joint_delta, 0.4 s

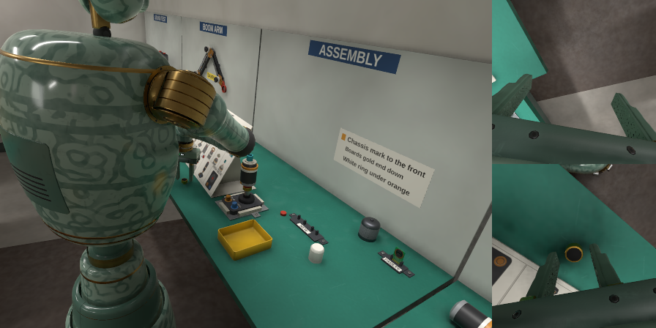R joints 61 3 -88 83 89 -104 92, 384 50 30, -1 0 -100, -35 94 0, 43. L joints 71 77 -74 112 114 -103 91, 401 400 180, 0 1 -100, -42 91 1, 110. Torso joints 371. Base. Camera -435 -657 623, 79 43 -44, 50 -86 8

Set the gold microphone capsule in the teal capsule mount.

R489498496488478515488476 B500500500
